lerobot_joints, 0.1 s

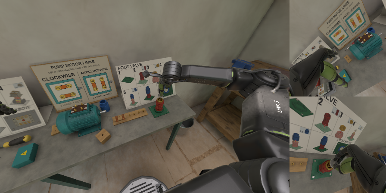R joints 98 57 -93 118 -121 88 -95, 490 -258 161, 0 0 -100, 91 -41 0, 4, tips 15 36 124, 24 56 126, 6 54 125, -10 43 56, -22 42 51. L joints 3 100 18 121 89 -72 36, 407 371 260, 0 0 -100, -100 0 0, 96, tips 15 12 123, 21 -106 124, 4 -106 125, -13 -107 122, -28 -104 102. Torso joints 364. Base. Head -18 43. Camera 100 -25 539, 70 -23 -68, -31 -95 0
{"right_j1.pos": 98.5, "right_j2.pos": 57.2, "right_j3.pos": -93.3, "right_j4.pos": 117.8, "right_j5.pos": -120.8, "right_j6.pos": 87.9, "right_j7.pos": -95.1, "right_grip.pos": 5, "right_thumb_x.pos": 14.6, "right_thumb_y.pos": 35.7, "right_thumb_z.pos": 124.3, "right_index_x.pos": 23.5, "right_index_y.pos": 56.5, "right_index_z.pos": 125.7, "right_middle_x.pos": 6.0, "right_middle_y.pos": 53.9, "right_middle_z.pos": 125.4, "right_ring_x.pos": -9.7, "right_ring_y.pos": 43.2, "right_ring_z.pos": 55.7, "right_little_x.pos": -22.2, "right_little_y.pos": 42.2, "right_little_z.pos": 50.7, "left_j1.pos": 3.4, "left_j2.pos": 100.4, "left_j3.pos": 17.8, "left_j4.pos": 120.7, "left_j5.pos": 89.3, "left_j6.pos": -71.6, "left_j7.pos": 35.5, "left_grip.pos": 100, "left_thumb_x.pos": 15.0, "left_thumb_y.pos": 12.0, "left_thumb_z.pos": 123.1, "left_index_x.pos": 21.1, "left_index_y.pos": -105.6, "left_index_z.pos": 124.2, "left_middle_x.pos": 4.0, "left_middle_y.pos": -106.2, "left_middle_z.pos": 125.3, "left_ring_x.pos": -12.6, "left_ring_y.pos": -106.9, "left_ring_z.pos": 121.5, "left_little_x.pos": -28.1, "left_little_y.pos": -104.4, "left_little_z.pos": 102.2, "t1.pos": 364.1, "forward.pos": 0.0, "left.pos": 0.0, "turn_left.pos": 0.0, "pan.pos": -18.2, "tilt.pos": 42.6}

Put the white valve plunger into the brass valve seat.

{"right_j1.pos": 97.8, "right_j2.pos": 57.2, "right_j3.pos": -93.6, "right_j4.pos": 117.9, "right_j5.pos": -121.6, "right_j6.pos": 87.4, "right_j7.pos": -94.6, "right_grip.pos": 0, "right_thumb_x.pos": 16.1, "right_thumb_y.pos": 49.8, "right_thumb_z.pos": 120.0, "right_index_x.pos": 22.1, "right_index_y.pos": 47.3, "right_index_z.pos": 122.6, "right_middle_x.pos": 5.9, "right_middle_y.pos": 49.9, "right_middle_z.pos": 123.4, "right_ring_x.pos": -9.8, "right_ring_y.pos": 42.4, "right_ring_z.pos": 55.9, "right_little_x.pos": -21.9, "right_little_y.pos": 42.2, "right_little_z.pos": 50.8, "left_j1.pos": 3.3, "left_j2.pos": 100.4, "left_j3.pos": 17.8, "left_j4.pos": 120.7, "left_j5.pos": 89.3, "left_j6.pos": -71.6, "left_j7.pos": 35.5, "left_grip.pos": 100, "left_thumb_x.pos": 15.0, "left_thumb_y.pos": 12.0, "left_thumb_z.pos": 123.1, "left_index_x.pos": 21.1, "left_index_y.pos": -105.6, "left_index_z.pos": 124.2, "left_middle_x.pos": 4.0, "left_middle_y.pos": -106.2, "left_middle_z.pos": 125.3, "left_ring_x.pos": -12.6, "left_ring_y.pos": -106.9, "left_ring_z.pos": 121.5, "left_little_x.pos": -28.1, "left_little_y.pos": -104.4, "left_little_z.pos": 102.2, "t1.pos": 364.1, "forward.pos": 0.0, "left.pos": 0.0, "turn_left.pos": 0.0, "pan.pos": -18.1, "tilt.pos": 42.6}
